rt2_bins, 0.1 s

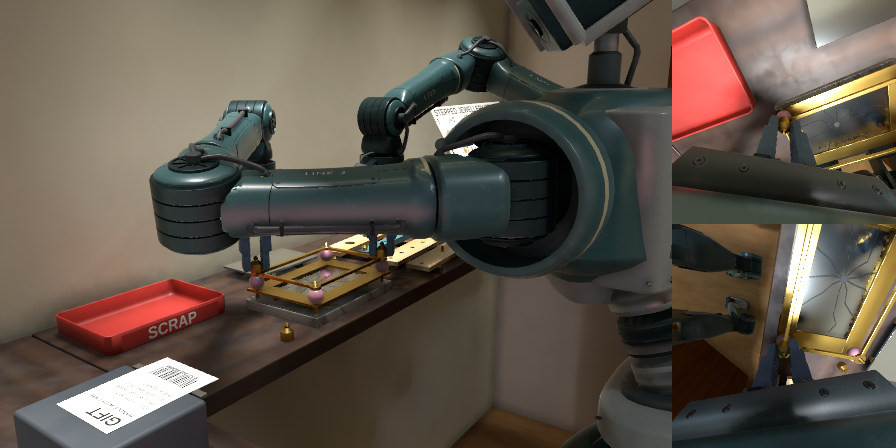R 347 16 923, 0 0 -100, 90 43 0, 17. L 457 192 924, 1 0 -100, -57 -82 0, 17. Base. Camera -194 821 1191, 60 -76 -23, -79 -62 -2

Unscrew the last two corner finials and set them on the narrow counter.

0 128 128 128 128 128 170 233 128 128 128 127 130 170 232 128 128 128
